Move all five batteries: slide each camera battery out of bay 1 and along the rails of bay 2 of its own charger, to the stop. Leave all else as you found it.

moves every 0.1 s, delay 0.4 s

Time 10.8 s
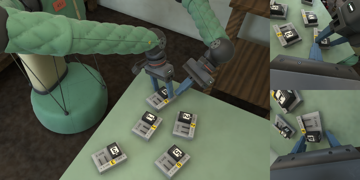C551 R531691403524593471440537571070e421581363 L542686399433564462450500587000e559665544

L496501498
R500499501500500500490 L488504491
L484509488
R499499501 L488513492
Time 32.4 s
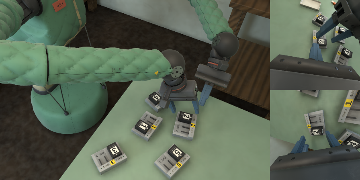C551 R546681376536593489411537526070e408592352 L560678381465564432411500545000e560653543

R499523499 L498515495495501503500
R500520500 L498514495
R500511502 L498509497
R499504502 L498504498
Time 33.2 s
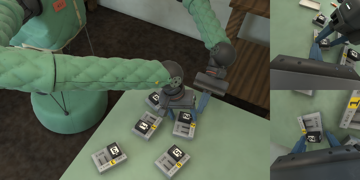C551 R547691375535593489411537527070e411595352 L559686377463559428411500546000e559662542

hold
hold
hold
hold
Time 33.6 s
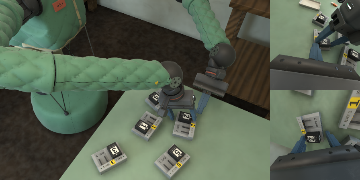C551 R547692375535593489411537527070e411596352 L559686377463559428411500546000e559662542

R499499501500500500506
hold
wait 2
L499498500
R498496502501501506500 L497500494
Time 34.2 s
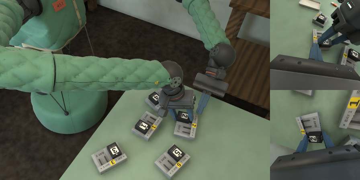C551 R547691375535593489411537527048e411596352 L559686377463559428411500546000e559662542

R497495502504501513500 L495503488
R497494503505500517500 L495508489e493505481
R495495502505500517500 L498511494e494508488
R495494504505500517500e527508506 L499510499
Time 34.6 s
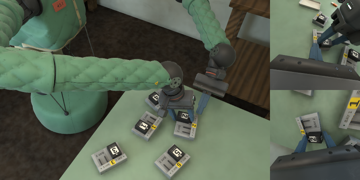C551 R546692375535593489411537527054e411596351 L559686377463559428411500546000e559662542

R495495503505500516500e528510506 L498513500
R497498502504500510500e521508505 L499514500
hold
R499500500500500501500
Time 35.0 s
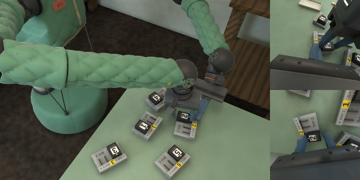C551 R545690376512599496405513530054e418594354 L557688372463558427411500546000e557663538

R500499500500500500481
R500498501500500500500
hold
hold
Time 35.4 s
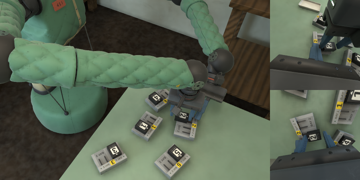C551 R544689376500600500405500530054e424595356 L557688372462556427411501546000e557664537

hold
R495499502
R490499504
R490498502
R492498497
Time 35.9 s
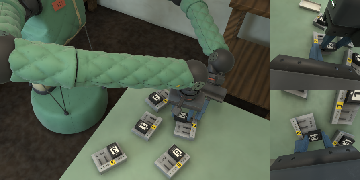C551 R544689376500600500405500530044e424596356 L557688372462556426411501546000e557665537

R493498487
R492497479
R493497478
R494498482
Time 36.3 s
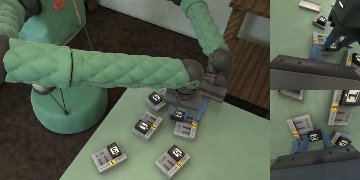C551 R541689377500600500405500530044e422595355 L557688372462556426411501546000e557665537

R498499490
R500499496
R501499500
R500499501
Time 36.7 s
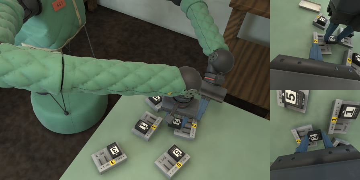C551 R538689368500600501405500530044e418596353 L557688372462556426411501546000e557665537

hold
hold
hold
hold
R501500501
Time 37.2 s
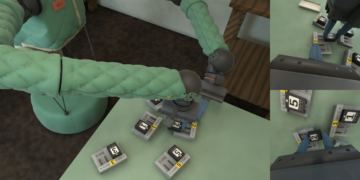C551 R538689366500600500405500530044e417597353 L557688372462556426411501546000e557665537

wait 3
R503500500500499500500
R505500499
R507500498
R508500498 L499512500
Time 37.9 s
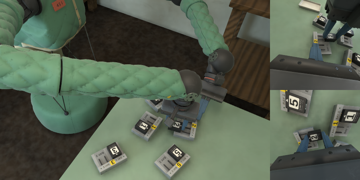C551 R538689366500600500405500530044e417597353 L557688372462556426411501546000e557665537

R507500499 L499503500
R504500500 L498494501
L498492501
hold
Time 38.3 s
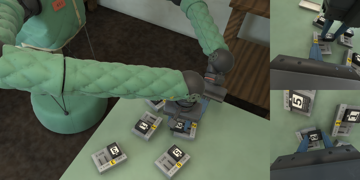C551 R540689366500600500404500529044e419597353 L557688372462556426411501546000e557665537

hold
hold
hold
R499499501
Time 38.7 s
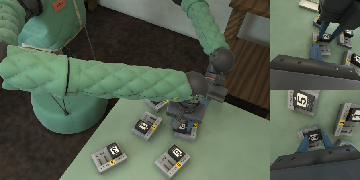C551 R542689365500600500404500529044e420597354 L557687372463558428411500546000e557663537

L500499502
hold
hold
hold
R499499502499500500540
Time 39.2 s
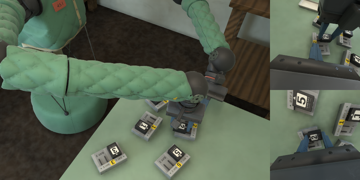C551 R542689365500600500404500529044e420597354 L557686372463559428411500546000e557662537

R499499502499500500540
R499500501500499501540
R500499501500500500529
R500498501500500500500
hold
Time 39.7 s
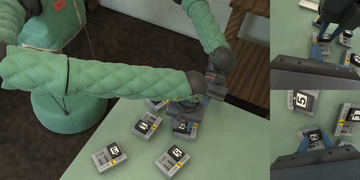C551 R542689365500600500404500529052e420597354 L557687372463559428411500546000e557662537

R504498501 L501494505
R513498499 L504486512500499500500
R515500498 L505482515
R509503499 L504485513
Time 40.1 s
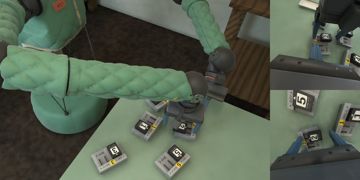C551 R542689365500600500404500529092e420597354 L557687372463559428411500546000e557662537

R502504499 L501490508
R500503500 L500493506
R499501501500501500460 L500495504
L500496503
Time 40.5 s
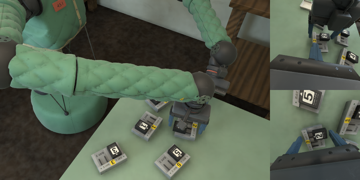C551 R546690364500600500404500528092e424597355 L559682376463559428411500545000e559660541

L500496502e498500493
L500495502
L500495501
L499496501
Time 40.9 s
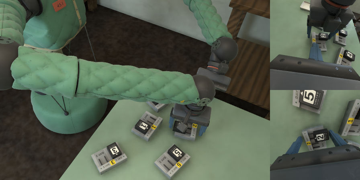C551 R547691364500600500404500529088e425598355 L559680378463559428411500545000e559659543

R500498501 L499495501
L499495502
R500498501500500500511 L499496502
hold
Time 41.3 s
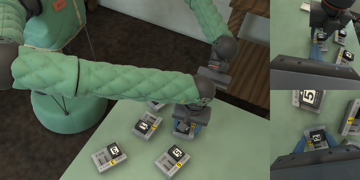C551 R547691364500600500404500529062e425598355 L560679378463559428411500545000e560657543

hold
hold
hold
hold
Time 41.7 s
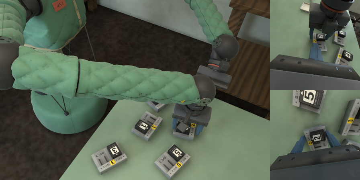C551 R547691364500600500404499529073e425598355 L559678378463559428411500545000e560657543

hold
hold
R499498502
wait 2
R499498501
hold
R499496501
R499485501 L499497501
R499474500499500499496 L499495499
R497472496498504497500 L496494491500502500500
R493478490497508495500 L494493481500503500500
R490487484496511493500 L491495471500504500500
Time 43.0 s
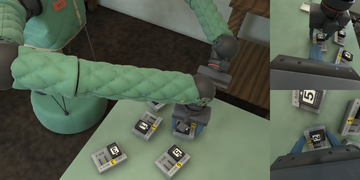C551 R547691364500600500404499529073e425598355 L559678378463559428411500545000e560657543

R490491482495512492500 L491497468500505499500
R490494482494513491500e486502495 L490499467500505500500
R490494482494513491500e486503495 L491499468500505500500
R490495483494513492500e488502496 L491499468499504500500
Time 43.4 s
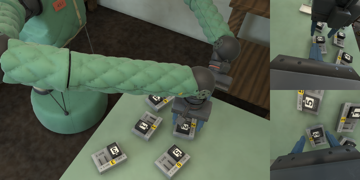C551 R545682362503600498406504534069e420594355 L558676374461559429412500547000e558657538

R490496483494513492500 L491499467499504499500
R489498483494513492500 L490501468500505500500
R489498482495512492500 L489501468500505500500e463496445
R491500485496511493500 L491502473500504500500
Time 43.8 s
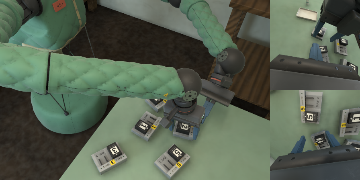C551 R541680354514598489415518550069e410592353 L555676360456559432416499554000e551657521

R493500490496508494500 L494501480499502499500
R496500495497505497500 L497501490499501499500
R498499499499502499500
R500499501 L500498501500500500500
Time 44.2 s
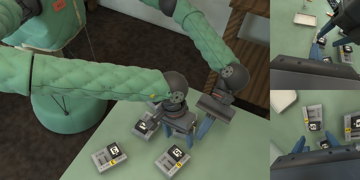C551 R538680347522595479427530561069e402591351 L552677348452559435419499559000e540656503

hold
L498498501
R499498501
R499500501 L499499502
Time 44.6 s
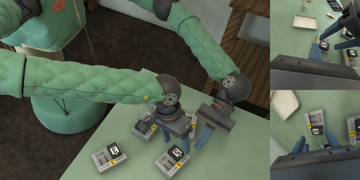C551 R536680343526593473436537567069e400591351 L550678340450559436421500562000e535655495

R499510500 L497505500
R499520499500501500500 L494511497500501500500
R499524499 L493515496
R499520500 L494514497
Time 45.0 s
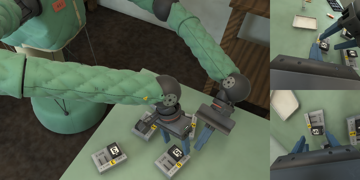C551 R536680342526593473436537567069e400591351 L550678340450559436421500562000e534655495

R500511502 L496510500
R499504502 L497504501
R499500502
R499499501 L498498501
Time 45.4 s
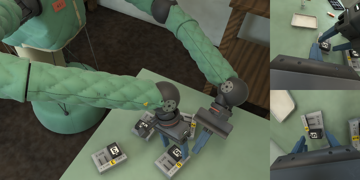C551 R535688342525593473436537568069e402593350 L548683338449559437422500563000e532657493

hold
R500498501499500500471
hold
R499498501500500500500
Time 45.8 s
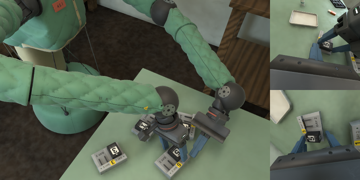C551 R535691342526593473436537568069e402594350 L548686337449559437422500563000e532659492

hold
R499499501 L498499501
L491502495
L484507489
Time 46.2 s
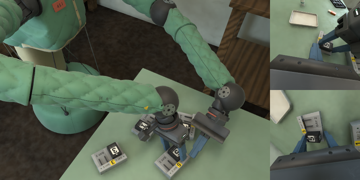C551 R536692342526593472436538567061e403594350 L547686337449559437422500563000e531659492

R499498501500500500490 L485511490
R498498503 L492514496
R494498508 L499514502
R490498512
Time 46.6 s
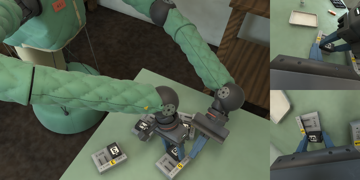C551 R535691342525593473436537567048e403594350 L546687336449559437422500563000e531660491

R489498511
R488497507
R485497496500500500500
R481497486
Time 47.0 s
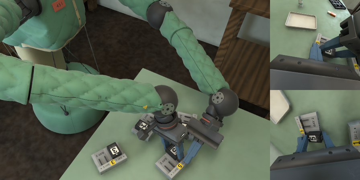C551 R534691343525593473436537567047e402594350 L542688333449557436422500563000e528661488

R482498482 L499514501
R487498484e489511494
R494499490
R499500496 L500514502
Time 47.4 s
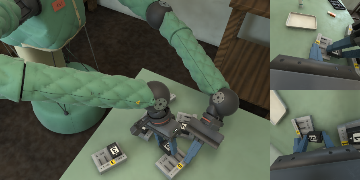C551 R529691345526593473436537567047e397594349 L543688333448556436422500563000e528662488

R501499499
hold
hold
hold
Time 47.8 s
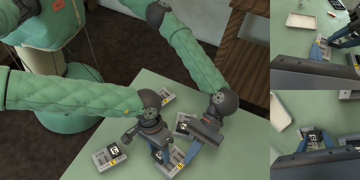C551 R524691339526593473436537567047e391597347 L543688333449556435422500563000e528662488

R503500502
R505500503500501500500
R505500502
R503499499
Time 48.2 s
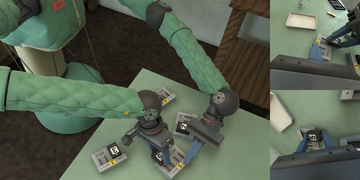C551 R524691338525593473436537567047e391597347 L543688333448556435422500563000e527662488

R504499496
R505499494 L498512501
R504499495 L499503501
R502499497 L499494502e491490489
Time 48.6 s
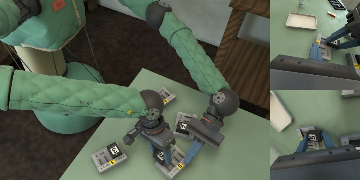C551 R525692339525593472437537568047e393596347 L543688333448556435422500563000e528662488

R500498500 L499492502
hold
hold
hold
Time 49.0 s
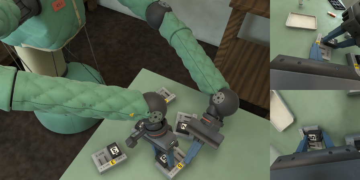C551 R527692336525593473437537568048e394597347 L543688333449557436422500563000e527661487

hold
hold
hold
R499498501500500500518
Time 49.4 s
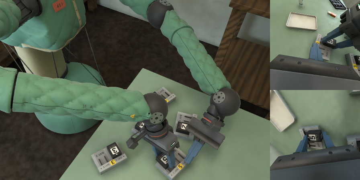C551 R527692336525593473437537568047e394596348 L543687333449558437422500563000e528659488

hold
hold
hold
R500497500502500502519 L503494505
R501494498507500507500 L509486511500501500500
